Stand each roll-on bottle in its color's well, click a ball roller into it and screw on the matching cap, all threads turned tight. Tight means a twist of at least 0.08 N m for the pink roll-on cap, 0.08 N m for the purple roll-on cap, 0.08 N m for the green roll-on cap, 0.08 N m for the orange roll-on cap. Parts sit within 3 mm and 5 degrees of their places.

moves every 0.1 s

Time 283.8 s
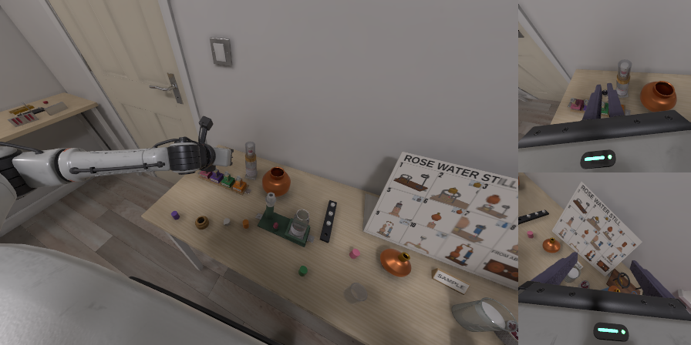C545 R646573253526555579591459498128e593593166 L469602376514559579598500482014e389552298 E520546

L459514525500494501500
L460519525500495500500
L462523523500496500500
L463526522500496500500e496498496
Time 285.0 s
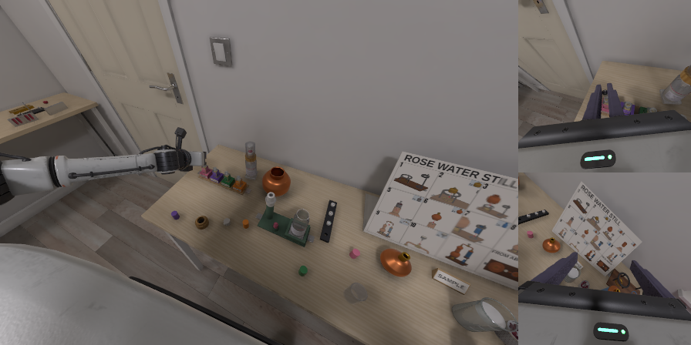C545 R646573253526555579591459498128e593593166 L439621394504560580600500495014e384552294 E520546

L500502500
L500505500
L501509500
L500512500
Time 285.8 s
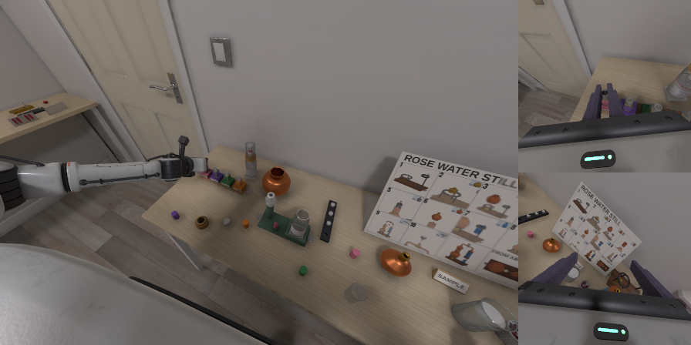C545 R646573253526555579591459498128e593593166 L439628394504559581600500495014e386556295 E520546

L500512497
L500516496499500500500
L500520495
L500523495
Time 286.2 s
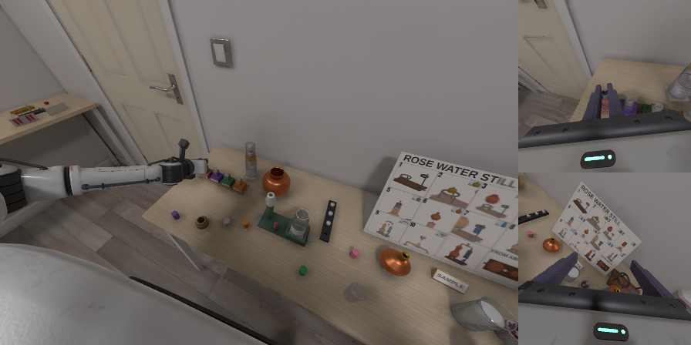C545 R646573253526555579591459498128e593593166 L439628394504556583600500495014e386557295 E520546

L500525494
hold
hold
hold
L500516496
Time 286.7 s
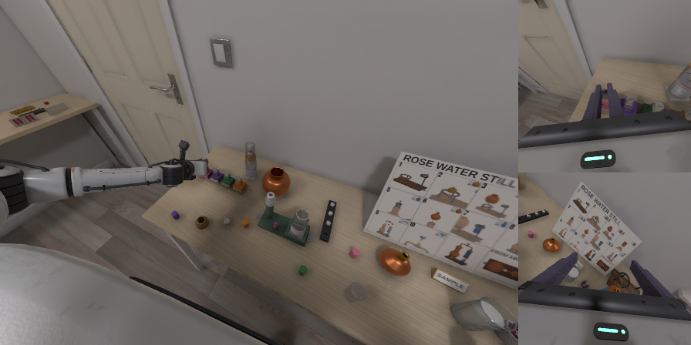C545 R646573253526555579591459498128e593593167 L439629395504555583600500496014e386558295 E520546

L500511497
L501506498
L501502499496500500515
L500501500
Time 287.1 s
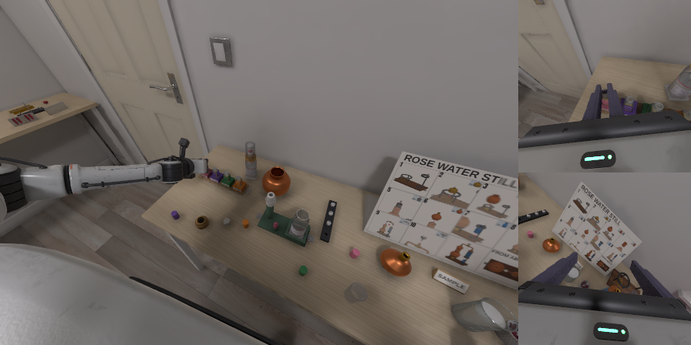C545 R646573253526555579591459498128e593593166 L439629394504558581600500496014e386556294 E520546

hold
L500501499
hold
hold
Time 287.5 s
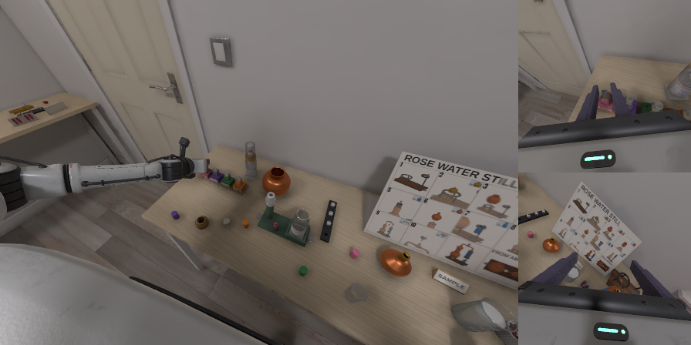C545 R646573253526555579591459498128e593593166 L439629394504560580600500495029e386556295 E520546

L500498500
L502490499
L506483497
L518481491500501500500
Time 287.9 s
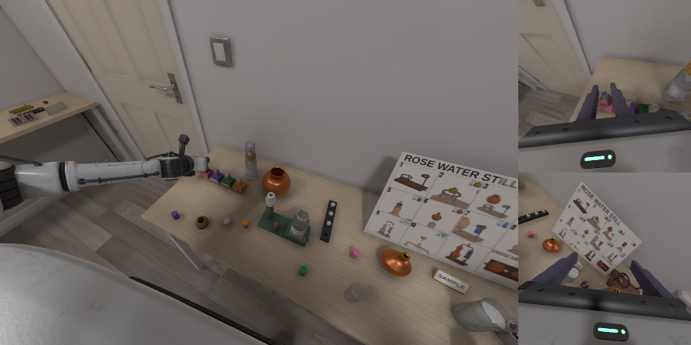C545 R646573253526555579591459498128e593593166 L440626393504560580600500496029e386555294 E520546

L531484484500502500500
L540489479500503500500
L545492476499503500500
L546493475499502500500
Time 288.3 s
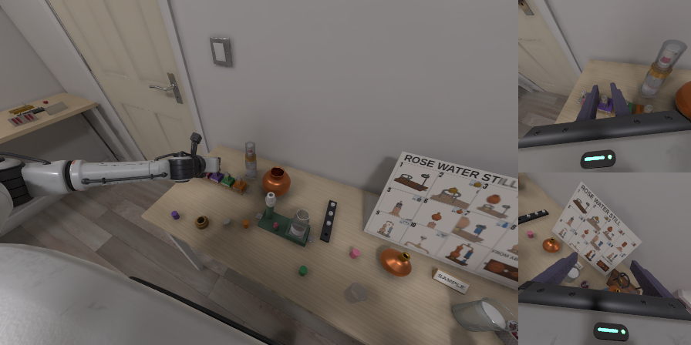C545 R646573253526555579591459498128e593593166 L457620384507560580600500492029e389556297 E520546

L546494476500502500500
L546494476500503500500
L546495476499503500500e526509517
L546495476499503500500
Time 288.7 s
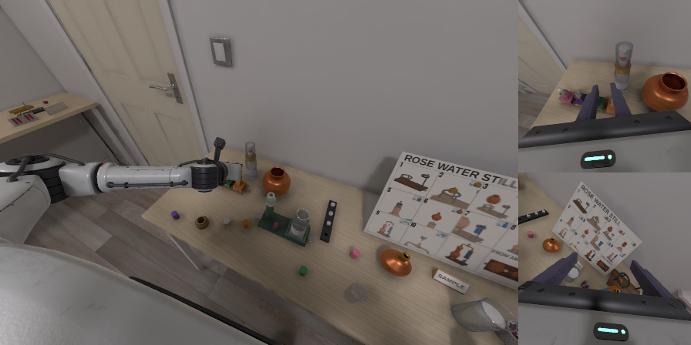C545 R646573253526555579591459498128e593593166 L477617373510561579599500488029e399561304 E520546

L546495475500503501500
L546495475500503500500
L546495475499503500500
L546494475499503500500
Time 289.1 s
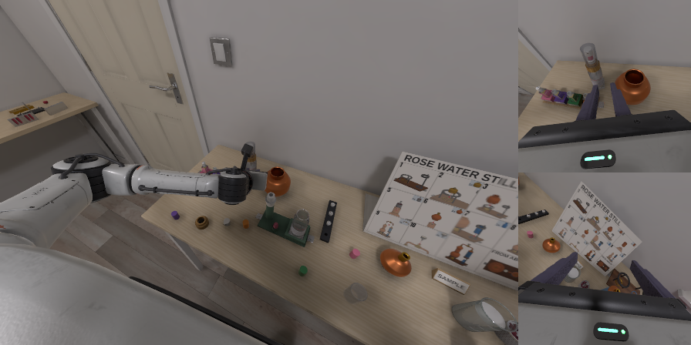C545 R646573253526555579591459498128e593593166 L498615362513561578599500483029e414567311 E520546

L546494475499503500500
L546495476500503500500
L546495476500503500500
L545495475499503500500
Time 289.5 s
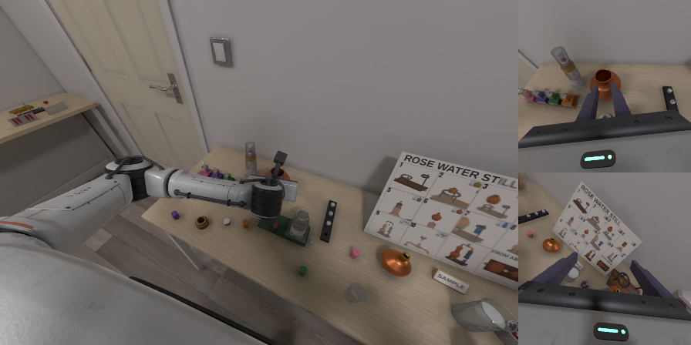C545 R646573253526555579591459498128e593593166 L519612352516562577598500479029e434572314 E520546

L545495475499503500500
L546497475
L546500475500503500500
L545507476500503500500
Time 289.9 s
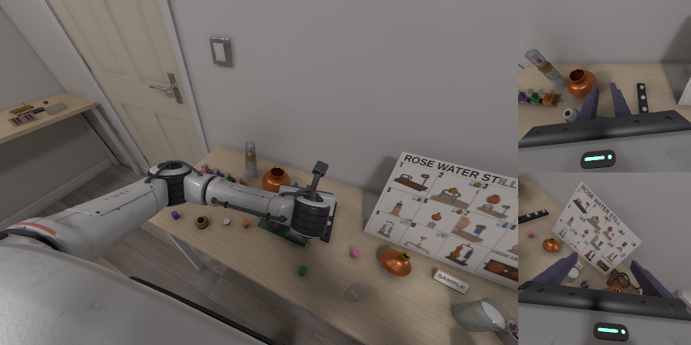C545 R646573253526555579591459498128e593593166 L539611340519562576597500475029e455574312 E520546

L543515477499503500500
L539526479499503500500
L534534482
L528540484500502499500
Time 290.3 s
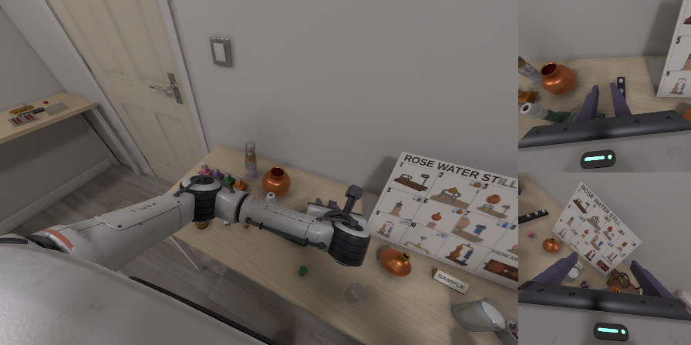C545 R646573253526555579591459498128e593593166 L556622332521563575596501473029e471578305 E520546

L524541486500503499500
L517534490
L511525494
L505514497499501500500
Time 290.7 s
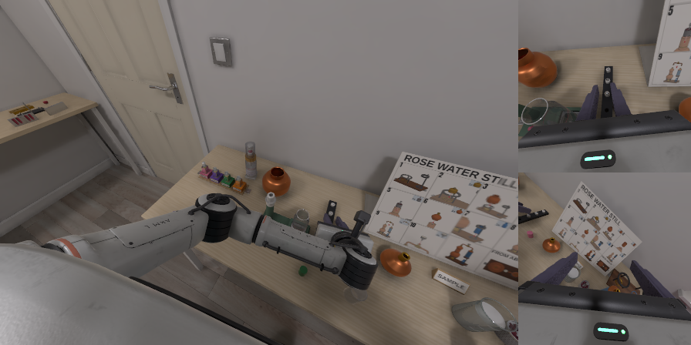C545 R646573253526555579591459498128e593593166 L564636327523563575596500471029e478583297 E520546

hold
L499501501
hold
hold
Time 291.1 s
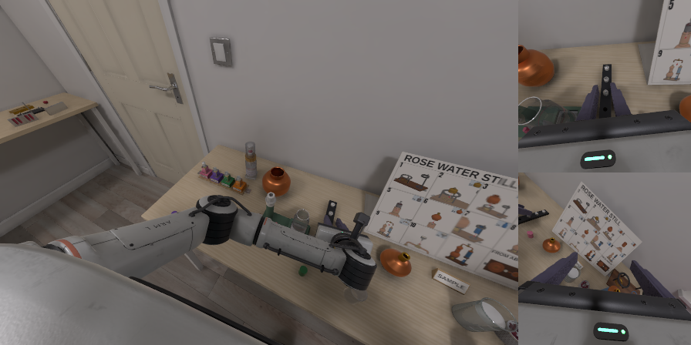C545 R646573253526555579591459498128e593593166 L565637327523563574595500470029e478583297 E520546

L500504502
L500509504
L501512505
L501512506
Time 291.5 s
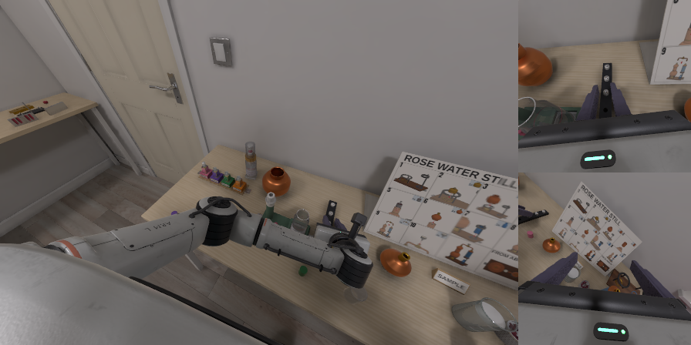C545 R646573253526555579591459498128e593593166 L565641328523563574595500470029e478584296 E520546

L501510505
L501509504
L501505502
L501501501
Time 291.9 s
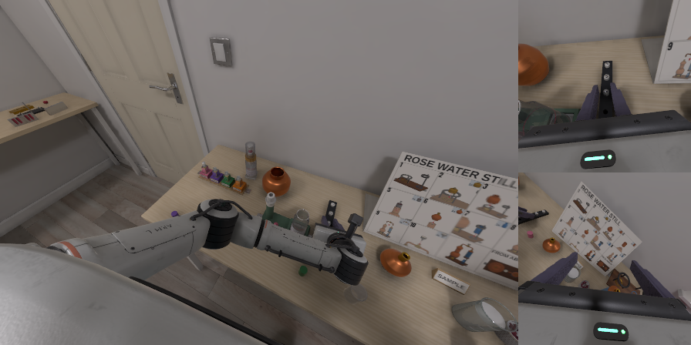C545 R646573253526555579591459498128e593593166 L565644330523563574595500470029e478585295 E520546

hold
L500500500500500500471
hold
hold
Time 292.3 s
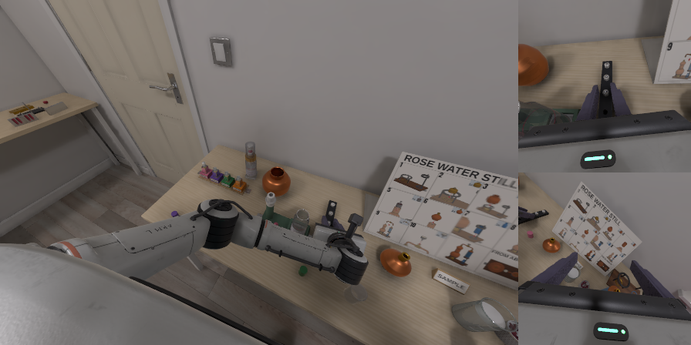C545 R646573253526555579591459498128e593593166 L565644330523563574595500470027e478585295 E520546

hold
hold
hold
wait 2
L500492500
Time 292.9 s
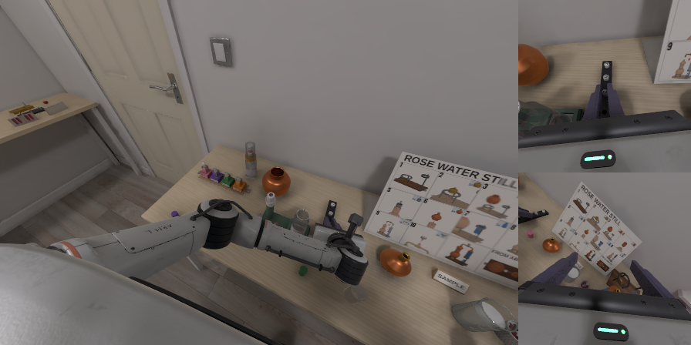C545 R646573253526555579591459498128e593593166 L565644330523563574595500470014e478585295 E520546

L499483500
L495475503
L489469506
L482462510500499500500
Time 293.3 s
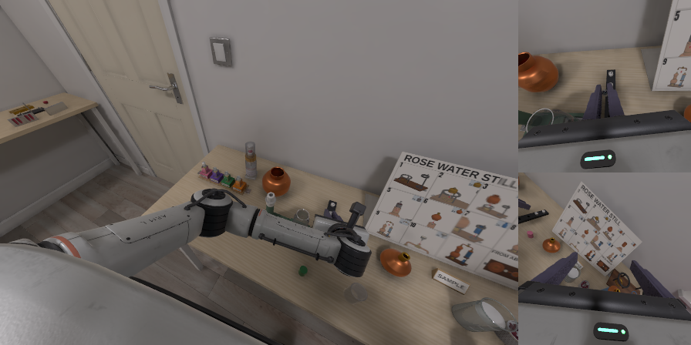C545 R646573253526555579591459498128e593593166 L562632332524563574595500470014e475582300 E520546

L476460513e479483523
L469464517500498500500
L462471520
L457480522500498500500
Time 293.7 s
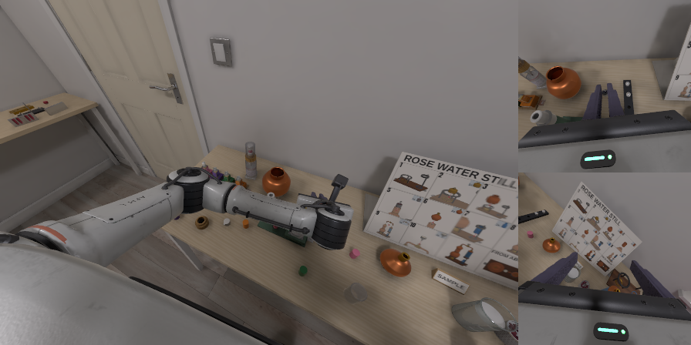C545 R646573253526555579591459498128e593593166 L550618338523563574596500471014e462575310 E520546

L455488524500498500500
L455493525
L454496524500498500500
L453498524
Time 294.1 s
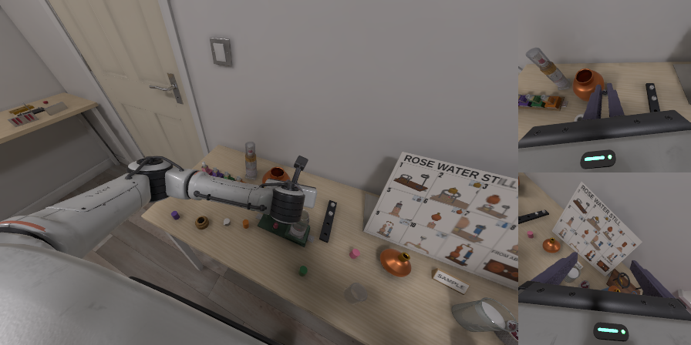C545 R646573253526555579591459498128e593593166 L527614350521563574596499474014e442572314 E520546

L453500524500498501500
L454501524500498501500
L454501524500498500500
L454501524500498500500
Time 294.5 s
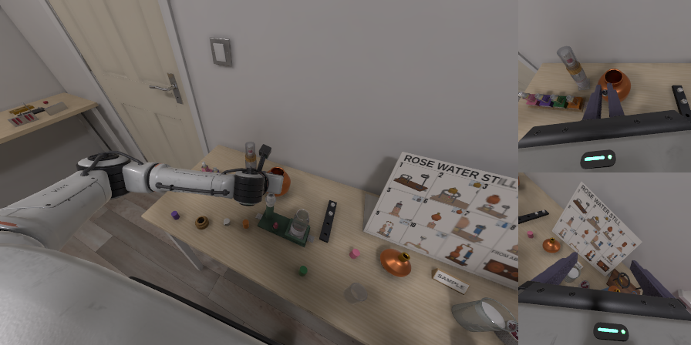C545 R646573253526555579591459498128e593593166 L506615360519563575597500476014e421567313 E520546

L453501524500498500500
L453501524500498500500
L454501524500498500500
L454500524501498500500
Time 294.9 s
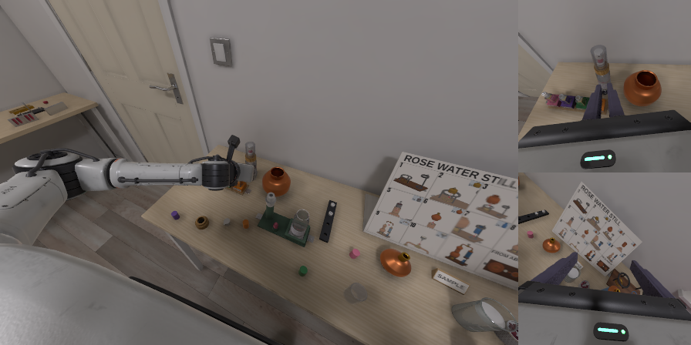C545 R646573253526555579591459498128e593593166 L485615371517563576598499479014e403562307 E520546

L453501524
L453502524500498500500
L454502523
L455504523500498500500
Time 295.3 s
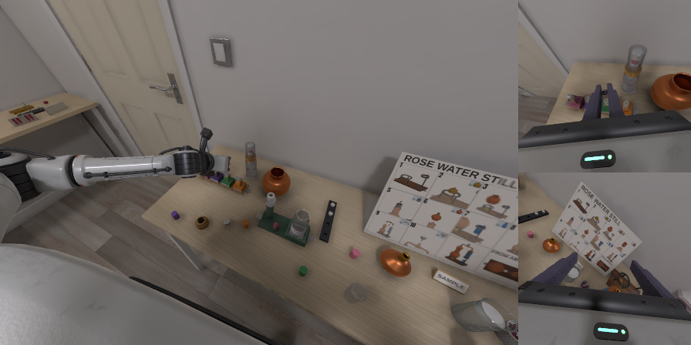C545 R646573253526555579591459498128e593593166 L465616381515563576598499481014e390555299 E520546

L458507522
L469513515
L483516508500499501500
L493511503
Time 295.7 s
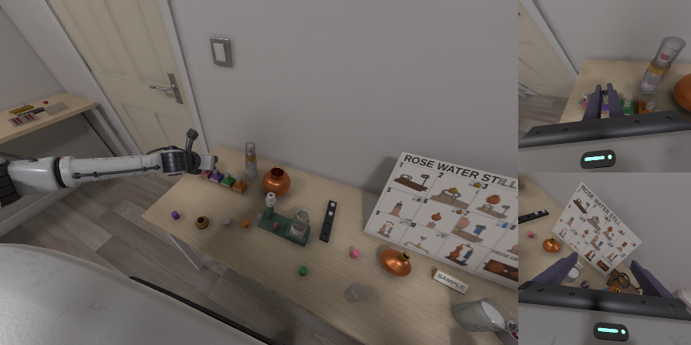C545 R646573253526555579591459498128e593593166 L453621387513563576598500483014e386554295 E520546

L499504501500500500500
hold
hold
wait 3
L501499500
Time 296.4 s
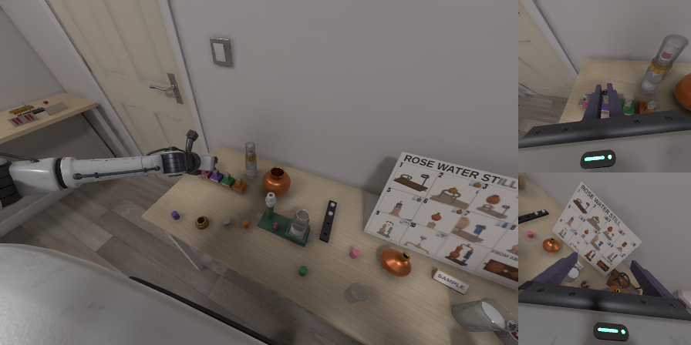C545 R646573253526555579591459498128e593593166 L453622387514563576598500482014e386554295 E520546

hold
hold
hold
L500504501
L500507501
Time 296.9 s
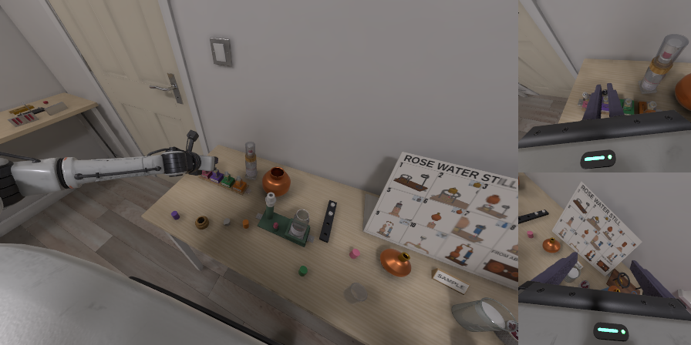C545 R646573253526555579591459498128e593593166 L453622387514563576598500482014e386554295 E520546

L500510500
L500512500
L500513500
L500512500
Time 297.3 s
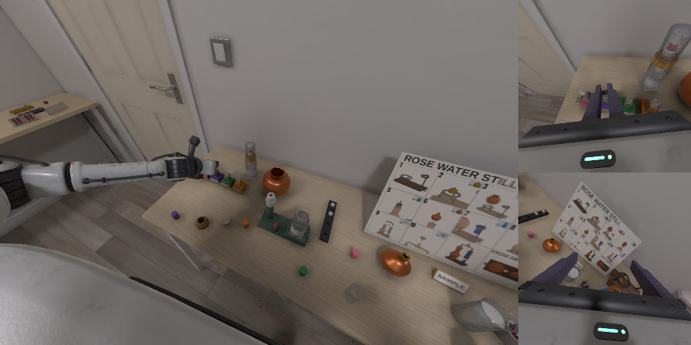C545 R646573253526555579591459498128e593593166 L453628388514563576598500482014e387556295 E520546

L500510499
L499510498
L499513496
L499517495
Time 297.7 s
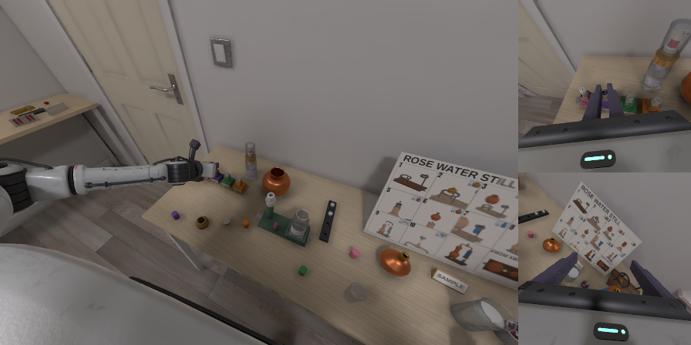C545 R646573253526555579591459498128e593593166 L453629388514561578598500482014e387558296 E520546

L500521495
L500523495
hold
hold
